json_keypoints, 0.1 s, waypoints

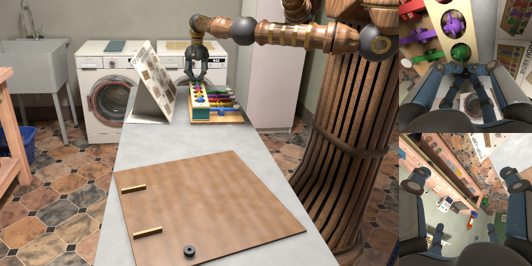R 774 -207 614, 57 3 -82, -1 100 3, 195, tips 0 -110 179, 109 0 179, 0 109 179, -109 0 179. L 504 -463 104, 0 0 -100, 93 37 0, 21, tips 0 20 178, 18 -3 176, -4 -20 177, -22 3 177. Base. Camera 897 1077 611, -23 -85 -46, -97 25 3
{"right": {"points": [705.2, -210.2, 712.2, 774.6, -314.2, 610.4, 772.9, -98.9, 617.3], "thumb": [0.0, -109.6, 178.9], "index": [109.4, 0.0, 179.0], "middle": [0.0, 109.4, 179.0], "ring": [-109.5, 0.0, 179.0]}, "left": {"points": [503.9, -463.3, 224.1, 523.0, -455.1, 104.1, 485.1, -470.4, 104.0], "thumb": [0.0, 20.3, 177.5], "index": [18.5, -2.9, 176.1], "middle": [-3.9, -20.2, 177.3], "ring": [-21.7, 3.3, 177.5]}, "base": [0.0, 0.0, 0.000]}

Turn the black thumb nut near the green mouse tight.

{"right": {"points": [706.2, -210.0, 713.2, 774.5, -314.5, 611.1, 772.7, -99.2, 616.8], "ring": [-109.4, 0.0, 179.0]}, "left": {"points": [503.7, -464.0, 222.4, 516.0, -459.2, 102.4, 491.1, -468.3, 102.4], "thumb": [0.0, 2.5, 167.7], "index": [-2.4, 3.1, 163.1], "middle": [4.0, 4.8, 161.3], "ring": [4.2, -3.7, 161.5]}, "base": [0.0, -0.4, -0.001]}
